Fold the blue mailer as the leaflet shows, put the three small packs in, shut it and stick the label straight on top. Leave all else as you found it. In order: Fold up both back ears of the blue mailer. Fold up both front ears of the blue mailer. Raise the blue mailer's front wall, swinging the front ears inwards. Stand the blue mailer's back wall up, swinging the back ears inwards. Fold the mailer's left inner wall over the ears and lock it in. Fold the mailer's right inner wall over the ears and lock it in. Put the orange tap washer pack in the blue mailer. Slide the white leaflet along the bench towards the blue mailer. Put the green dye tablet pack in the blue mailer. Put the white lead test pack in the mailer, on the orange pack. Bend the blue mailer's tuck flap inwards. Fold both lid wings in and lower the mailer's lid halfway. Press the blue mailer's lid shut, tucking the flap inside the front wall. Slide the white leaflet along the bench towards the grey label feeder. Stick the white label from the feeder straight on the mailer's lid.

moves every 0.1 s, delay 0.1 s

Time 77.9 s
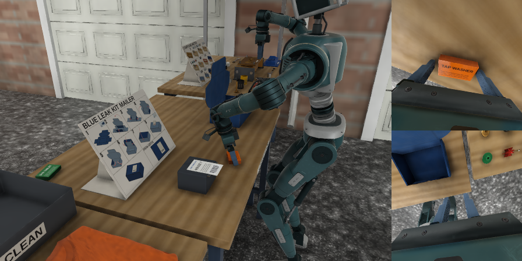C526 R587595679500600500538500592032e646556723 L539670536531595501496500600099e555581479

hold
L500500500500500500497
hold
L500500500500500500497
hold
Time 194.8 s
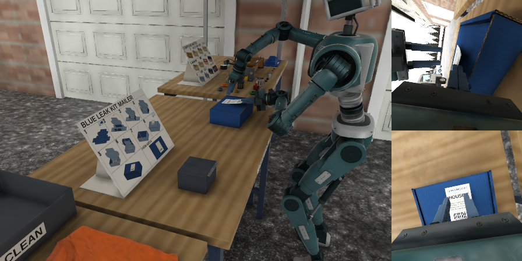C526 R544638660470594515544500590032e619560692 L561647652412521543519598491000e589641556

hold
hold
hold
R497518501
R494535502
R496535501e494517495
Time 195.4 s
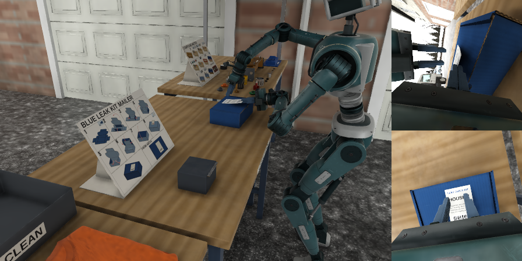C526 R544643660470594515544500590032e618562692 L562646652412521543518598491000e589640556

R498522500
R500511500
L500500500
hold
hold
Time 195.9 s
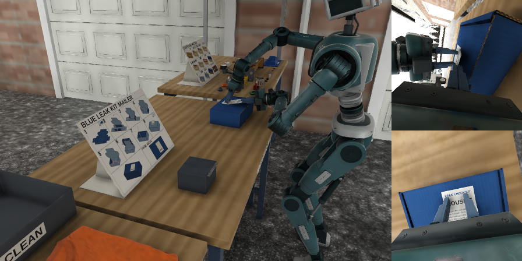C526 R543651660469594515544500590032e616567690 L561646652412521543519598491000e589640556

L500499500500500500513
L500498500
hold
L502499500
L511499496500499500500
L520498491500499500503e505504498
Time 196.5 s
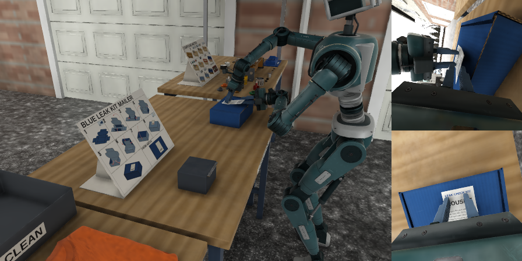C526 R543651660469594515544500590032e616567690 L561646652412521543518598491013e589640556

L519497482e503503490
L513496472500499500506e500502479
R502498500 L503496463
R505492498 L494496457500500500505
R517490492 L490495454
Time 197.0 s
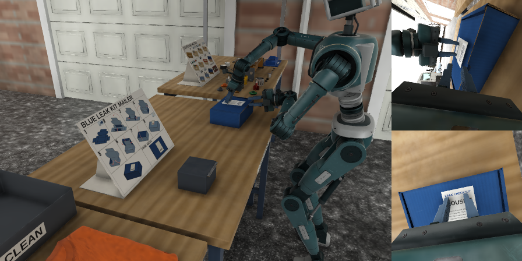C526 R543651660469594515543500590032e616567690 L569644642412521542519598491022e589642548

R528496487 L492495457
R522507490 L495497473
R509513497 L497499491e497495492
R502511499
R501503499
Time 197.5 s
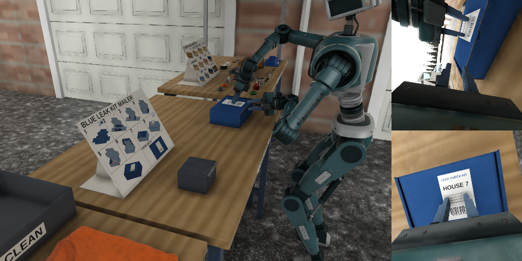C526 R552651656469594515544500590032e618565692 L565642623412521542519598491027e587637530

R502497499e501493499
R505491497e502490500
R516490492e505490504
R526497488e505491504 L501500500
R520507491
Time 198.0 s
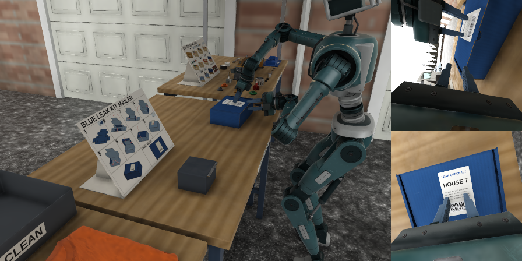C526 R553648655469594515544500590032e619562693 L565642623412521542519598491027e587637530

R508513497
R502511499
R500504500
hold
hold
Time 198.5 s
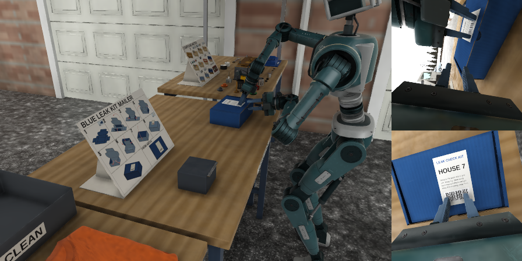C526 R560651652469594515544500590032e619562693 L565642623412521542519598491027e587637530

R507483507500500500507 L499485500500500500509
R514463515500500500520 L499471500500500500524
R522456526e531470526 L501474501
R530463533500500500519e539473531 L501486500500500500527
R532467537e545478532 L499492500
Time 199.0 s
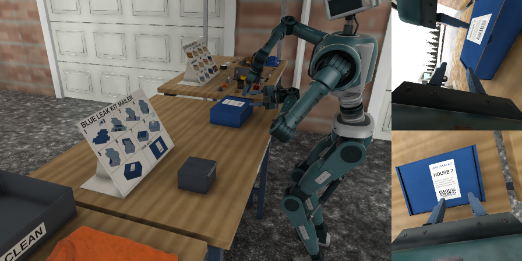C526 R568637660469594515544500590056e627554700 L565633623412521542519598491052e585636532

R530470535 L499493500
R519481521
R507493508
hold
hold
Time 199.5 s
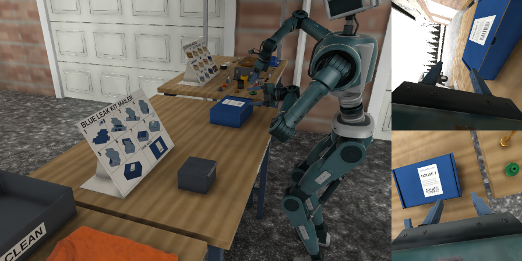C526 R578627671469594515543500590065e645547712 L565631623412521542519598491066e584636533

hold
hold
hold
hold
hold
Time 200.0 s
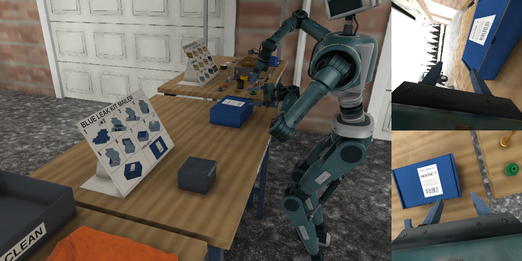C526 R578627671469594515544500590065e645547712 L565631623412521542519598491066e584636533

hold
hold
hold
hold
hold
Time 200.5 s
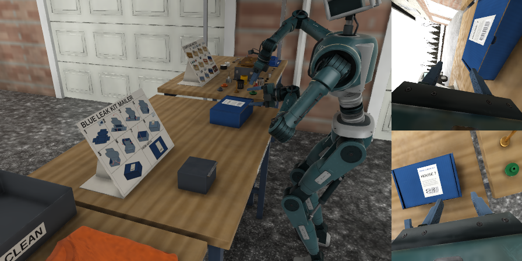C526 R578627671469594515544500590065e645547712 L565631623412521542519598491066e584636533

done
